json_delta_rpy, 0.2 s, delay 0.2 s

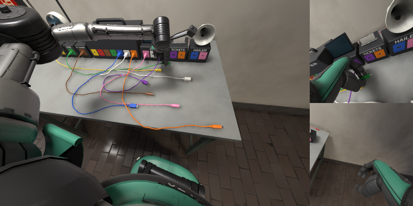R 395 -386 359, 1 1 -100, 96 -27 0, 24, tips 15 27 124, 24 66 125, 6 66 125, -10 40 66, -21 39 59. L 610 167 49, 9 -6 -99, -88 -47 -5, 6, tips 14 -35 124, 24 -56 126, 6 -56 125, -10 -41 57, -22 -41 52. Base. Head 21 46. Camera 163 29 386, 48 25 -84, 35 -93 -8

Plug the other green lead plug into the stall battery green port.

{"left": {"position": {"x": -22.0, "y": 50.7, "z": 6.2}, "rotation": {"roll": -0.3, "pitch": 0.0, "yaw": 11.8}, "grip": 0.00, "ring": {"ring_x": 0.4, "ring_y": -1.7, "ring_z": -0.6}}}
